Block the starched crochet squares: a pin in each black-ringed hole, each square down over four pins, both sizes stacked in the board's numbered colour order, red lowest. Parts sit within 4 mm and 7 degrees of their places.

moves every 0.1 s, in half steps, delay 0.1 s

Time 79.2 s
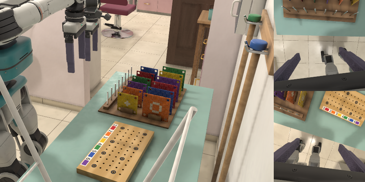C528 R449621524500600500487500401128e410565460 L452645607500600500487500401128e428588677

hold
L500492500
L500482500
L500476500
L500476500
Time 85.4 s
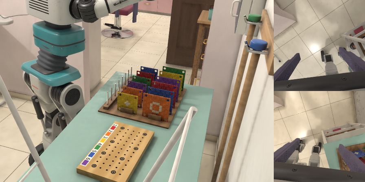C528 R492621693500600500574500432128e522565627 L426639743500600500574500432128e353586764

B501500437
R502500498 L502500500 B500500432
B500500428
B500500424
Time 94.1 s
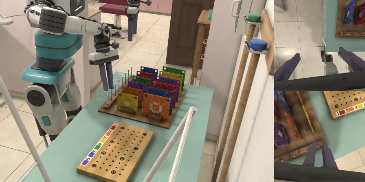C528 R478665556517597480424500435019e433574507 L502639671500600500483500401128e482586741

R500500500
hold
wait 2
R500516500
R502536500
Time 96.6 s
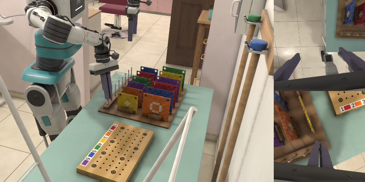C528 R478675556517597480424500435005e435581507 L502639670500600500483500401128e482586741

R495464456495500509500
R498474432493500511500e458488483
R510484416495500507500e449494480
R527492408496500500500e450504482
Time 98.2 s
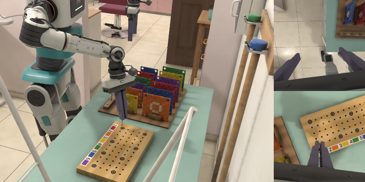C528 R497672510517597480424500435005e418583501 L502639670500600500483500401128e482586741

R502510500
R504518498
R504520500
R502516500
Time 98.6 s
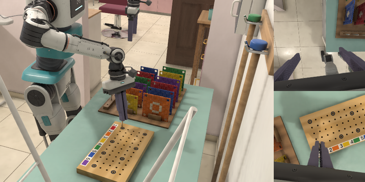C528 R497674510517597480424500435005e419583501 L502639671500600500483500401128e482586741

R500508500
hold
hold
R500512500
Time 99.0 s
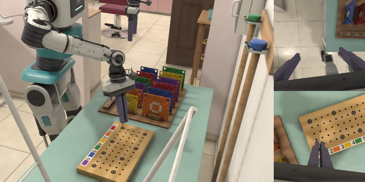C528 R497676510517597480424500435005e419584501 L502639671500600500483500401128e482586741

R500522500500500500514
R500518500
hold
hold
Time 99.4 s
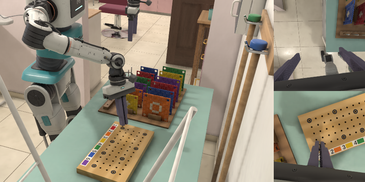C528 R497680510517597480424500435011e420585501 L502639670500600500483500401128e482586741

hold
R500500500
hold
hold
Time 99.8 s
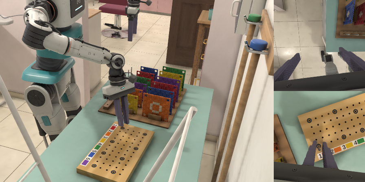C528 R497680510517597480424500435019e420585501 L502639671500600500483500401128e482586741

hold
R500480500
R500458500
R500440500
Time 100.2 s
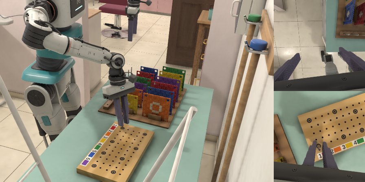C528 R497677510517597480424500435019e419584501 L502639670500600500483500401128e482586741

R498436502
R496448517
R490468535
R485480558500496502500e504486502
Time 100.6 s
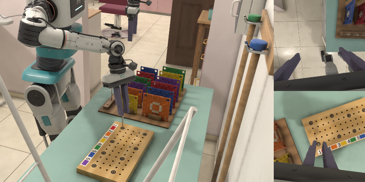C528 R496665512517597480424500435019e416582500 L502639670500600500483500401128e482586741

R479484579500494502500e513484505
R475484592500494500500
R473484596500494500500
R473484598502494500500
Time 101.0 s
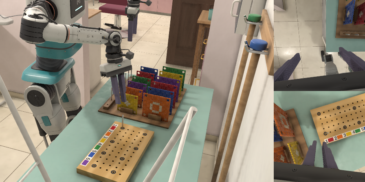C528 R492662527518597481426500432019e418580501 L502640671500600500483500401128e482586741

R473490598502494500500
R473498598502492502500e551482520
R473506596500492502500
R474516588500494502500
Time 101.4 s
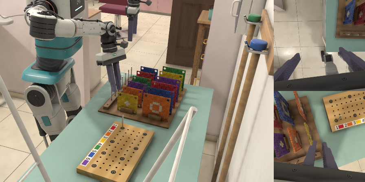C528 R486659551519597482430500428019e431576506 L502639670500600500483500401128e482586741

R479524577500496502500
R486524556502496500500
R492518537
R496510519
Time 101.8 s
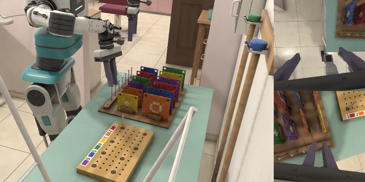C528 R482664565519597482432500426019e440577511 L502639671500600500483500401128e482586741

R501502506
hold
hold
hold
R500518500
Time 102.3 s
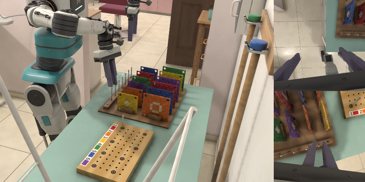C528 R482665567519597483433500426019e442577512 L502639670500600500483500401128e482586741

R500536500e511510507
R500552500
R500556500498498500500
R498548498
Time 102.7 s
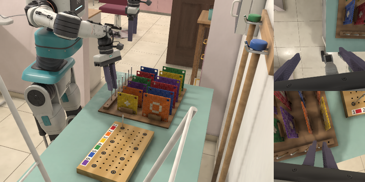C528 R482671567519597483433500426019e444580513 L502639671500600500483500401128e482586741

R500534500500500500500
R500518500
hold
hold
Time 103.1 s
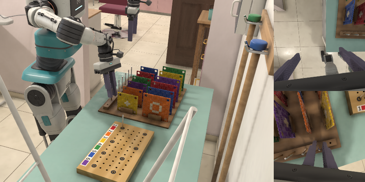C528 R482679567519597482433499426019e446584514 L502639671500600500483500401128e482586741

R500498500500500500481
hold
hold
hold
hold
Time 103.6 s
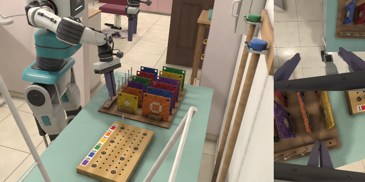C528 R482679567519597482433499426005e446584514 L502639671500600500483500401128e482586741

hold
R500478500
R500458498
R493452491500500504500
R485456478499500508500e472472483
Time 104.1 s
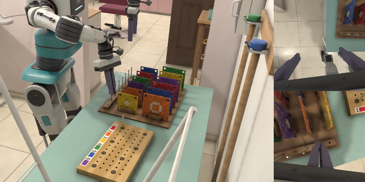C528 R482675567519597482433500426005e445582513 L502639671500600500483500401128e482586741

R476464448498500514500e453474473
R467472423496500519500
R473478405496502519500
R482484395496502517500
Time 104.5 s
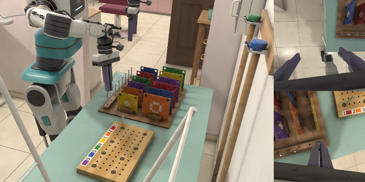C528 R477667557510598481434493425005e434578507 L502639671500600500483500401128e482586741

R495492392497500510500
R507500392
R513506392497500494500e434514484
R518508393499500490500
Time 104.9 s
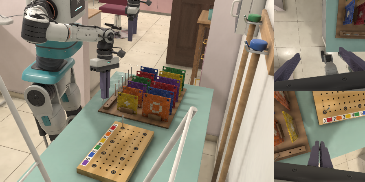C528 R476665531502598480434487426005e414581500 L502639671500600500483500401128e482586741

R522508393499500488500
R522510395499500488500
R526510396501500488500
R530510398501500488500
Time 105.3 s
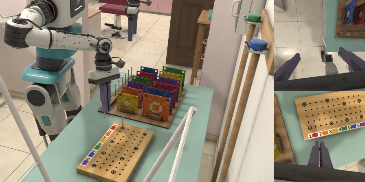C528 R479667510510598481433492426005e404584498 L502639670500600500483500401128e482586741

R531510408501500490500
R531512424501498490500
R525518453501498492500
R514524478
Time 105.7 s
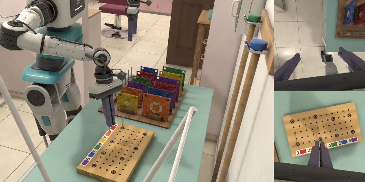C528 R486669490517597482433498426005e401586498 L502639671500600500483500401128e482586741

R505516493
hold
hold
hold
hold
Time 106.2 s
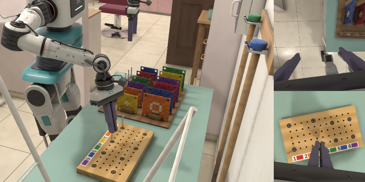C528 R488672487519597483433500425005e403586498 L502639671500600500483500401128e482586741

R502510500
R504518498
R502520498
R500516498
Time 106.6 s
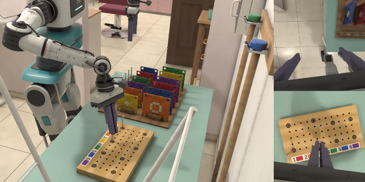C528 R488675487519597483433499425005e404586498 L502639671500600500483500401128e482586741

R500508500
hold
hold
R500512500
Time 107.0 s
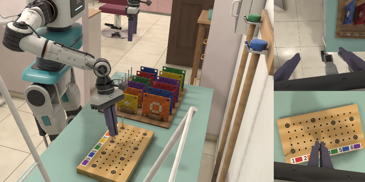C528 R488676487519597482433500425005e404587498 L502639670500600500483500401128e482586741

R500524500500500500514
R498518500
hold
hold
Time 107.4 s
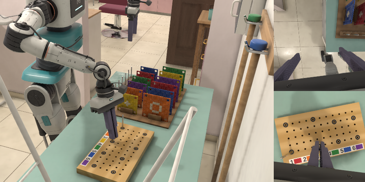C528 R488680487519596482433500425005e405587498 L502639670500600500483500401128e482586741

R500500500
hold
hold
hold
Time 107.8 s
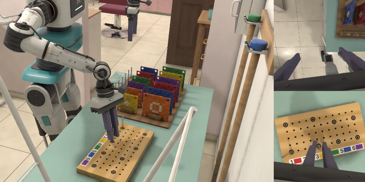C528 R488680487519597482433500425019e405587498 L502639671500600500483500401128e482586741

hold
R500478500
R500454500
R500436500
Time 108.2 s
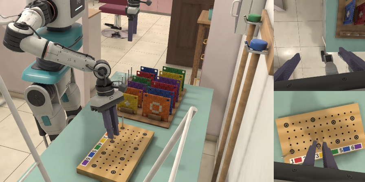C528 R488676487519597482433500425019e405587498 L502639670500600500483500401128e482586741

R498434504
R501450524500498500500
R500472550500496500500
R497486577500492502500
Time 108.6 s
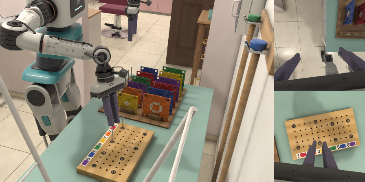C528 R488665491520597483434500425019e401586498 L502639671500600500483500401128e482586741

R495490597500490500500
R497490607502486500500
R497488609502486500500e523490503
R497488611502486500500e530486502
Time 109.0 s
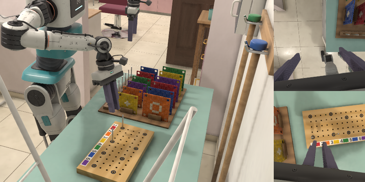C528 R487662512521597484441500419019e402586498 L502639671500600500483500401128e482586741

R497490611502484500500e543484507
R497492611502484500500
R497492609502486500500
R497494609502486500500
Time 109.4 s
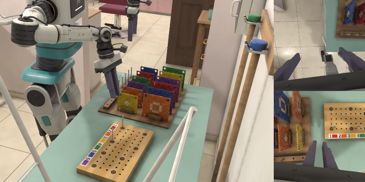C528 R487659539523596487451500413019e414581500 L502639671500600500483500401128e482586741

R495498611500486500500
R497504611500486500500e586478530
R497510609502486500500e589480540
R498516599502488502500
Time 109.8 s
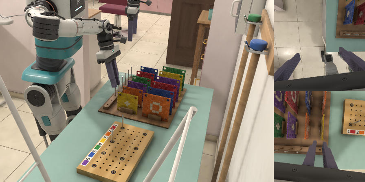C528 R486660560525596489459500409019e428578504 L502639671500600500483500401128e482586741

R500520589500490502500
R502520566500492502500
R503518544502494500500
R501510522502496500500
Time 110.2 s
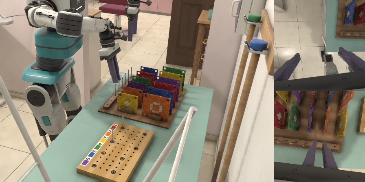C528 R486664577524597490465499406019e445578514 L502639671500600500483500401128e482586741

hold
hold
hold
R500518498
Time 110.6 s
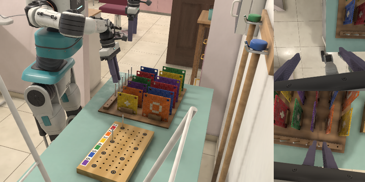C528 R486665579524597491467500406019e447578516 L502639671500600500483500401128e482586741

R502538498
R500552498e511520507
R500554498
R500546500
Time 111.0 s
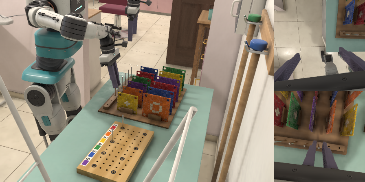C528 R486673578524597491466500406019e449582516 L502639670500600500483500401128e482586741

R500534502
R500518500
hold
hold
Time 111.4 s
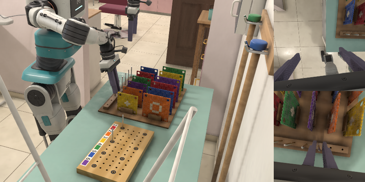C528 R486679578524597491467500406019e450586517 L502639671500600500483500401128e482586741

R500500500500500500481
hold
hold
hold
hold
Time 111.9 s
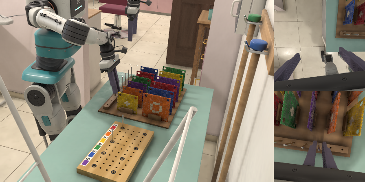C528 R486679578524597491467500406007e450586517 L502639671500600500483500401128e482586741

hold
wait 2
R500478500
R500454498
R499436490500500502500
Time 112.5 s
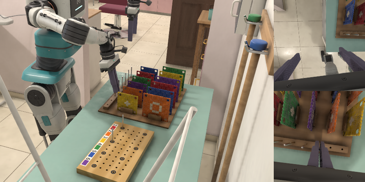C528 R486678578524597491467500406005e450585517 L502639671500600500483500401128e482586741

R499428478501500506500
R503424455503500510500
R506426435503500512500e435462465
R515432424501500510500e438472469
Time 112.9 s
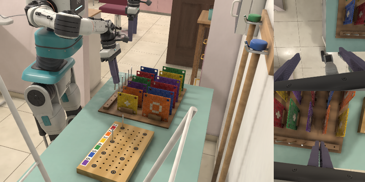C528 R486662573521598493467500406005e442578512 L502639671500600500483500401128e482586741

R525442419e442486473
R534460411
R541480407498502498500
R547504406498500496500
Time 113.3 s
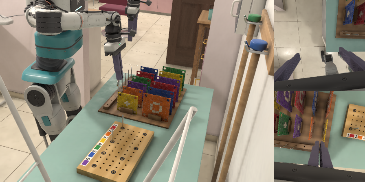C528 R491650555516598494467500406005e429574505 L502639671500600500483500401128e482586741

R547522406495500495500
R547532408495500493500
R548538412497500492500
R548542414497500494500e504514500
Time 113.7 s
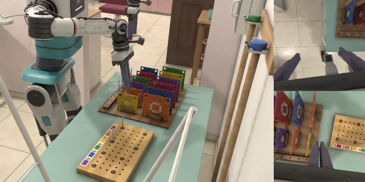C528 R501653535519598492467499406005e424578503 L502639671500600500483500401128e482586741

R550544415497500494500e510506503
R553542417e515512504
R549540418500500496500e525520507
R545538424500500496500e527518509
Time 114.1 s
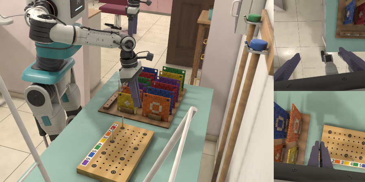C528 R512662516522597491467499406005e426581503 L502639671500600500483500401128e482586741

R539534437e527512511
R526532461
R512530482
R504518496
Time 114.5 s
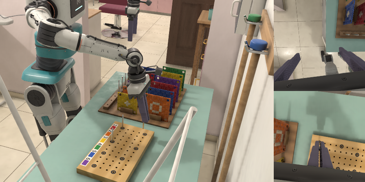C528 R520670502524597492466500406005e431584505 L502639670500600500483500401128e482586741

R502504500
hold
hold
R504510502
R508518501
